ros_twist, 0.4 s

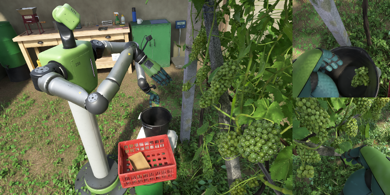R 577 65 1190, 31 56 -77, 79 -60 -11, 96, tips 15 -12 123, 21 106 124, 4 106 125, -13 107 122, -28 104 102. L 423 348 764, 15 -31 -94, -37 -90 23, 76, tips 15 -1 124, 21 -92 125, 4 -92 125, -12 -93 122, -27 -90 109. Camera 823 -783 1635, -32 77 -55, 93 35 -5

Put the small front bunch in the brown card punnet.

right_twist: {linear: {x: 0.113, y: 0.143, z: -0.094}, angular: {x: -0.56, y: 0.07, z: 0.00}}
right_gripper: {position: 0.096}
right_thumb: {thumb_x: 0.000, thumb_y: 0.000, thumb_z: 0.000}
right_index: {index_x: 0.000, index_y: 0.000, index_z: 0.000}
right_middle: {middle_x: 0.000, middle_y: 0.000, middle_z: 0.000}
right_ring: {ring_x: 0.000, ring_y: 0.000, ring_z: 0.000}
right_little: {little_x: 0.000, little_y: 0.000, little_z: 0.000}
left_twist: {linear: {x: 0.000, y: 0.000, z: 0.000}, angular: {x: 0.00, y: 0.00, z: 0.00}}
left_gripper: {position: 0.076}
left_thumb: {thumb_x: 0.000, thumb_y: 0.000, thumb_z: 0.000}
left_index: {index_x: 0.000, index_y: 0.000, index_z: 0.000}
left_middle: {middle_x: 0.000, middle_y: 0.000, middle_z: 0.000}
left_ring: {ring_x: 0.000, ring_y: 0.000, ring_z: 0.000}
left_little: {little_x: 0.000, little_y: 0.000, little_z: 0.000}
